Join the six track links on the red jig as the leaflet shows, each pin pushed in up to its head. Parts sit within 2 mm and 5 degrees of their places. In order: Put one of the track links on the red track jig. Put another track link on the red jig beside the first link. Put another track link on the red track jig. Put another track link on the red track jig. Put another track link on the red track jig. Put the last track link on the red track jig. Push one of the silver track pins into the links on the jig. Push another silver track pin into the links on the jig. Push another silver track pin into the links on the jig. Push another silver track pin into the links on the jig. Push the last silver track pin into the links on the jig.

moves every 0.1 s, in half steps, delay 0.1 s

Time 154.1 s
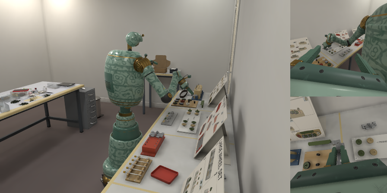C517 R605632707566573483475499403013e541624658 L519579786542506410412525460110e431606844

hold
B495497500
B487493500
B478487500
B470482500
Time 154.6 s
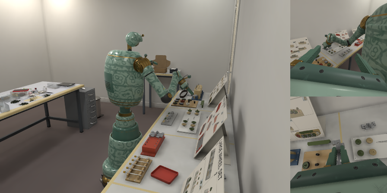C517 R604632706565573482475499403013e540624656 L519579785542506410412525460110e430606842

B462478500
B456475500
B453473499
B450471499
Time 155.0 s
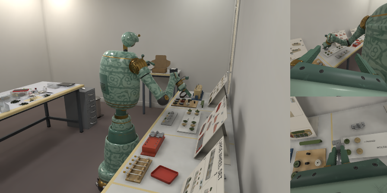C517 R596632690566573483475499403013e532624641 L510579769542506410412525460110e421606827

B450471499
B453473500
B456475500
B462478500
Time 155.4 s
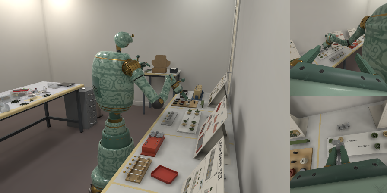C517 R584632669566573483475500403013e520624621 L498578748542507410412525461110e410606807

B470483499
B478488499
B487493500
hold
